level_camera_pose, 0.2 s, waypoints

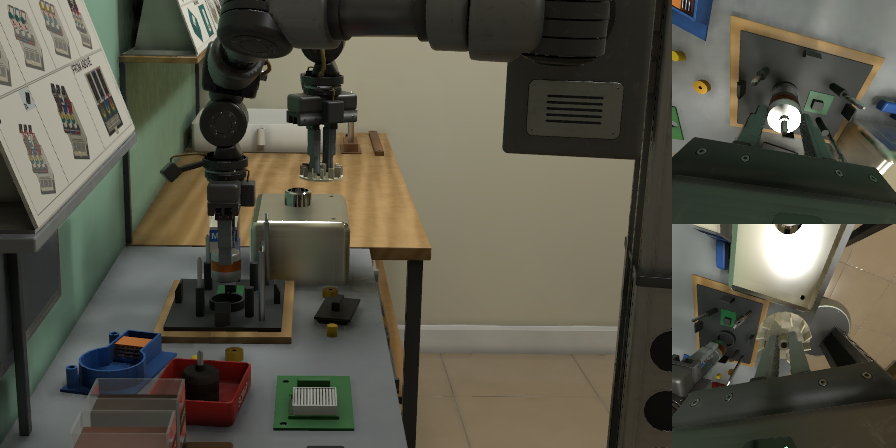R -19 353 1694, 0 100 0, 85 0 52, 14. L -163 463 1538, 1 100 0, -2 0 100, 46. Base. Camera 1333, 0 26 97, 100 -2 0
R495588673500600500585500552014 L459616635501600500498500600046 B500500500

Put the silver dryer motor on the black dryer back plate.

R495588673501600499585500552008 L459620635500600500498500600036
